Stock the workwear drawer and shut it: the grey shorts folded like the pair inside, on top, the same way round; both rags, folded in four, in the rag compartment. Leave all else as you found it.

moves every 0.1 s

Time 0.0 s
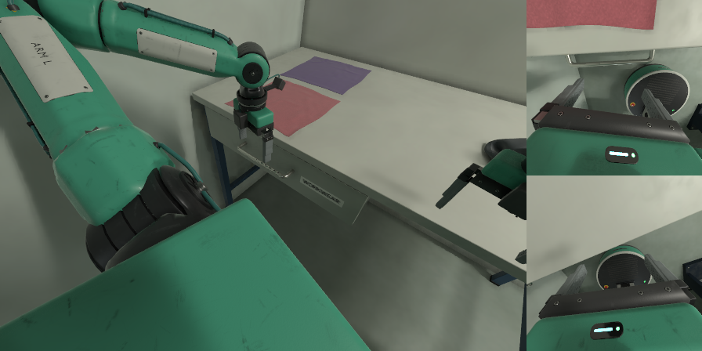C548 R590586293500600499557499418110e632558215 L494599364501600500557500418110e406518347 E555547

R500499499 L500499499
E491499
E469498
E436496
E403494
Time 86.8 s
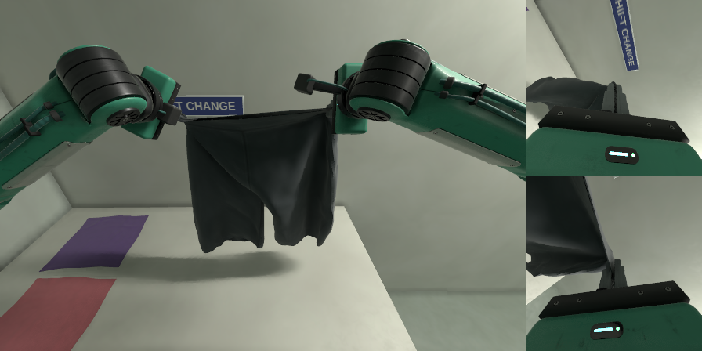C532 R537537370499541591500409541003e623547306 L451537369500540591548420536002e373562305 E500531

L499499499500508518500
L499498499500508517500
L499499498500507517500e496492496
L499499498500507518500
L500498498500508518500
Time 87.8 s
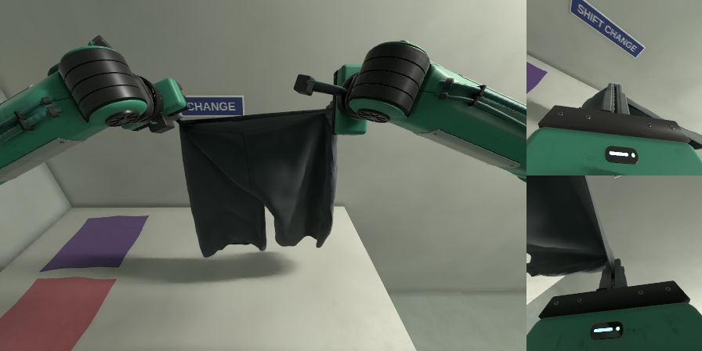C532 R537537370499541591500409541003e623547306 L451537369500541591594468514003e369554301 E500531

L498498498501508518500
L498498499501507518500
L498498499500507518500
L498499499500507519500
L498499499500507519500e497492496
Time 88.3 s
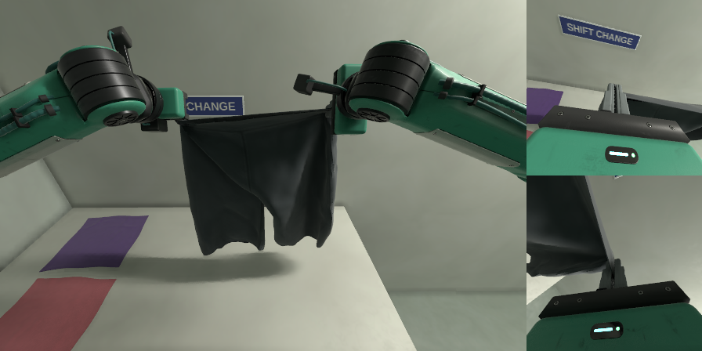C532 R537537370499541591500409541003e623547306 L452537369501541591600500499003e368551299 E500531

L497499498500507518500
L497499498500507518500
L497499499500507519500
L497499499500506519500
L497499499500506518500
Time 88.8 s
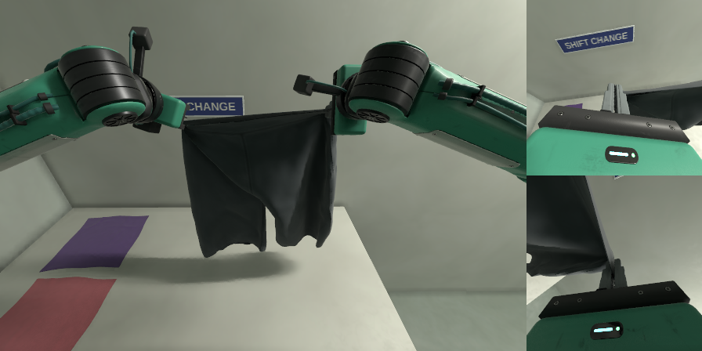C532 R537537370499541591500409541003e623547306 L451537369501541591594531485003e367548298 E500531

L498499499501507518500
L497498499501507518500e498492495
L497498498500507519500
L497499498500507519500
L497499499500507518500
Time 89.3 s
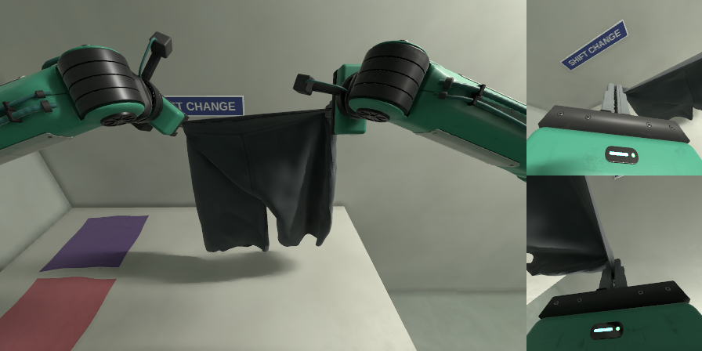C532 R537537370499541591500409541003e623547306 L452537369501540591576559473003e366544296 E500531

L497499500500507518500
L497499499500506519500
L497499499500506519500
L497499499500507519500
L496499499500507518500
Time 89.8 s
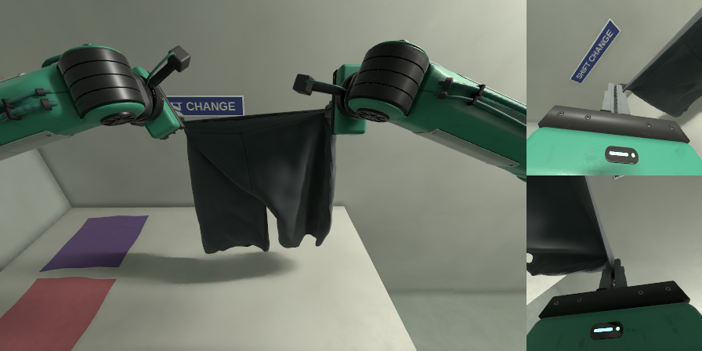C532 R537537370499541591500409541003e623547306 L452537369501541591548580464003e366542294 E500531

L496499499500506518500e498493496
L496499499501506519500e499492496
L496499499501506519500
L496499499500506519500
L495499499500506519500
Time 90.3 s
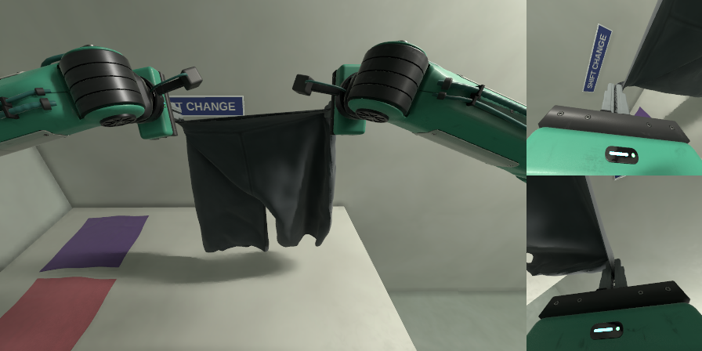C532 R537537370499541591500409541003e623547306 L452537369501541591515590460002e365538292 E500531

L495499500500506518500
L498499499500504511500
hold
hold
hold
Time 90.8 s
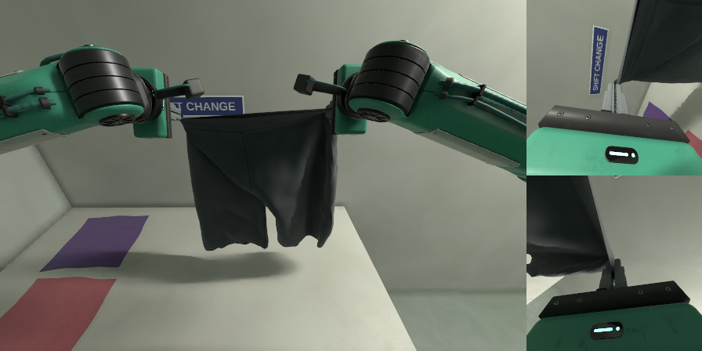C532 R537537370499541591500409541003e623547306 L451537369500541591501591459002e365537292 E500531

hold
hold
hold
hold
hold
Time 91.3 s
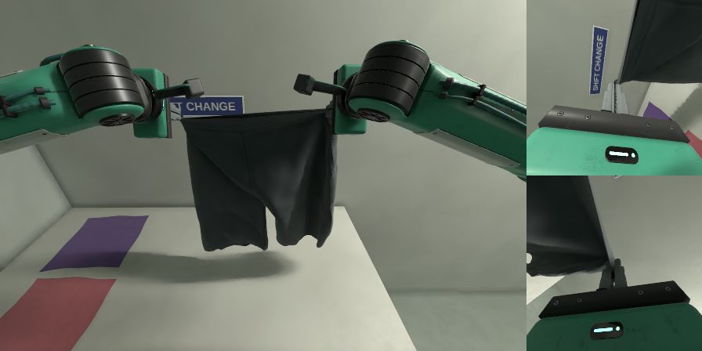C532 R537537370499541591500409541003e623547306 L451537369500541591501591459002e365537292 E500531

hold
hold
hold
hold
hold
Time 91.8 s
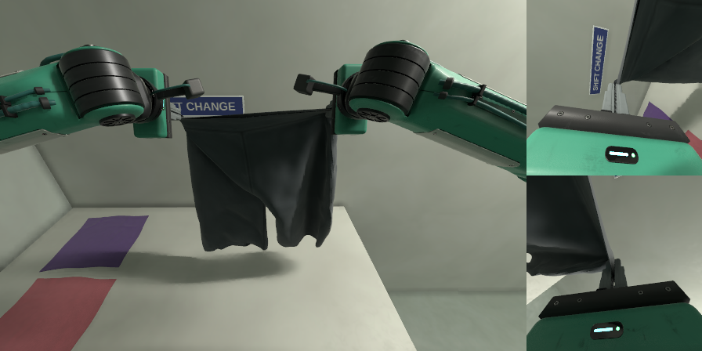C532 R537537370499541591500409541003e623547306 L451537369500541591501591459002e365537292 E500531

hold
hold
hold
hold
hold
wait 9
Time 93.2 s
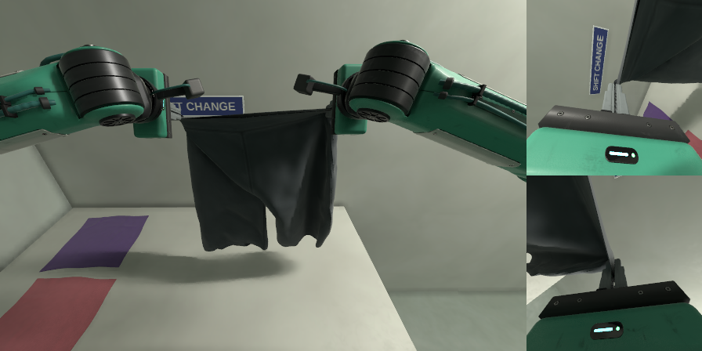C532 R537537370499541591500409541003e623547306 L451537369500541591501591459002e365537292 E500531

R497499511 L494499511
R493499524 L490499524
R490500531 L487501532500499501500
R489500532 L486501532e502504504
R490500530 L487500531e502503504
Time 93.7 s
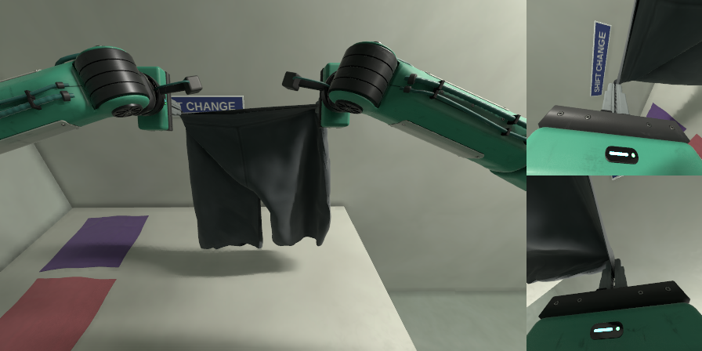C532 R533538382499541591500409541003e617548310 L447538381500541591501591459002e366539293 E500531

R491500529 L487499530501500501500e504504506
R491500530 L487501530e505505507
R490501532 L487502532501499501500
R490502533 L487502533
R490502533e481501510 L487502533
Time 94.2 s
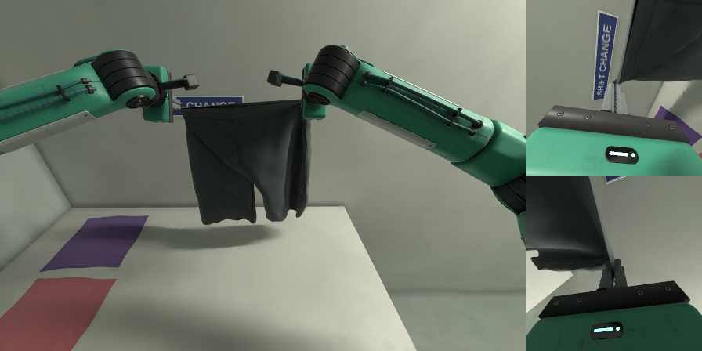C532 R527539400499541591500409541003e608549316 L441539399500541591500591459002e368541296 E500531

R490503532e479499510 L487503532
R490503532 L486504532
R491506533 L487507533
R491508534 L487509535
R491511535 L487510536e514506514
